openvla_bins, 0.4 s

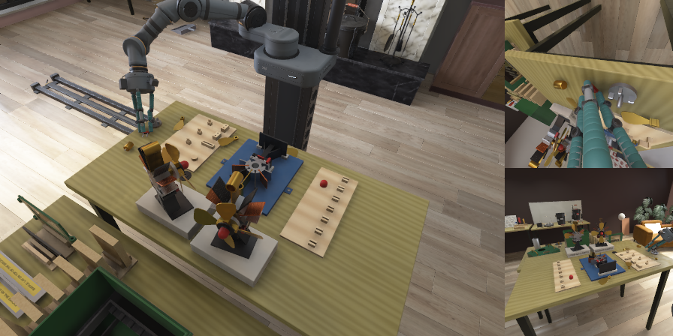R -407 -148 1126, 6 99 12, -9 -12 99, 28. Base. Camera 745, 1 -69 -73

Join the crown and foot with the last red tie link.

161 119 99 137 179 122 33 128 128 128
